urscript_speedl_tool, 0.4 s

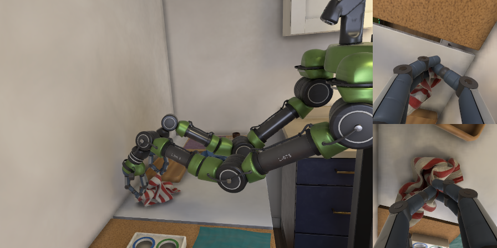R -167 527 1097, 0 100 0, 98 0 21, 0, tips 0 -6 145, 12 4 147, -12 5 147. L -243 543 937, 0 100 0, -100 0 1, 0, tips 0 2 145, 12 0 145, -12 -8 147. Base. Camera 644, -2 27 96, 100 9 0

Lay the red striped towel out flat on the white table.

speedl(in_tool([0.019, 0.049, -0.003, 0.01, 0.00, -0.06]), a=5) # right
rq_move(255) # right
set_thumb([0.000, 0.000, 0.000]) # right
set_index([0.000, 0.000, 0.000]) # right
set_middle([0.000, 0.000, 0.000]) # right
speedl(in_tool([-0.006, -0.058, -0.011, 0.00, 0.00, 0.03]), a=5) # left
rq_move(255) # left
set_thumb([0.000, 0.000, 0.000]) # left
set_index([0.000, 0.000, 0.000]) # left
set_middle([0.000, 0.000, 0.000]) # left
set_base([0.000, 0.000, 0.000])
